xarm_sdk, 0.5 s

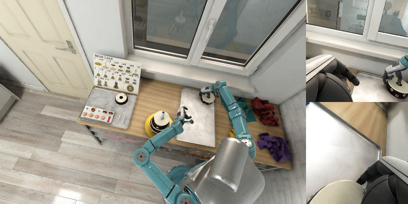R 568 -507 38, -18 -10 -98, 84 50 -20, 31, tips 15 14 125, 15 77 126, 6 44 74. L 472 -164 236, -18 -75 -63, -96 26 -3, 31, tips 15 -15 124, 15 -79 125, 6 -44 75. Base. Camera 246 388 1263, 37 -32 -87, -56 -83 7
right.set_servo_cartesian([568.4, -506.9, 37.6, -168.2, -0.1, 120.4])
right.set_gripper_position(276)
right.move_thumb(15.0, 14.3, 124.8)
right.move_index(15.3, 77.4, 125.6)
right.move_middle(6.1, 43.5, 74.5)
left.set_servo_cartesian([472.0, -163.8, 236.5, -176.9, -50.9, -107.7])
left.set_gripper_position(279)
left.move_thumb(15.4, -14.8, 124.2)
left.move_index(15.1, -78.9, 125.4)
left.move_middle(6.4, -43.7, 74.6)
base.move(0.0, 0.0, 0.0)

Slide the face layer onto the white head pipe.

right.set_servo_cartesian([531.6, -450.5, 38.4, -168.1, -0.3, 119.0])
right.set_gripper_position(108)
right.move_thumb(15.8, 23.3, 123.4)
right.move_index(16.2, 67.1, 124.6)
right.move_middle(6.1, 43.6, 69.3)
left.set_servo_cartesian([471.9, -163.8, 236.5, -176.9, -50.9, -107.7])
left.set_gripper_position(277)
left.move_thumb(15.3, -14.6, 125.0)
left.move_index(15.1, -78.4, 125.4)
left.move_middle(6.4, -43.7, 74.4)
base.move(0.0, 0.1, 0.0)
